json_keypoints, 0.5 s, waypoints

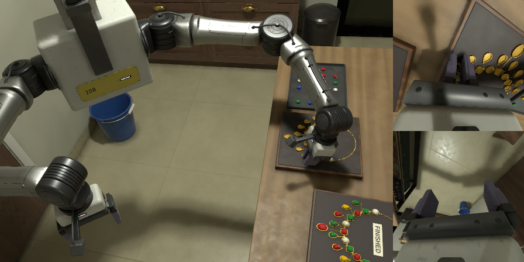R 603 -150 1053, 0 0 -100, 0 -100 0, 94. L 562 480 845, -9 -24 -97, -93 36 0, 11. Camera 1068 -1 1742, -65 18 -74, 40 91 -13
{"right": {"points": [602.8, -149.8, 1173.5, 602.7, -92.8, 1053.5, 602.7, -206.8, 1053.4]}, "left": {"points": [573.5, 509.0, 960.6, 547.7, 485.5, 844.7, 577.0, 474.2, 844.7]}}

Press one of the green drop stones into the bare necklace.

{"right": {"points": [602.8, -150.7, 1173.8, 602.8, -93.7, 1053.8, 602.8, -207.7, 1053.8]}, "left": {"points": [573.4, 508.7, 956.1, 552.7, 483.2, 840.3, 571.6, 475.8, 840.3]}}
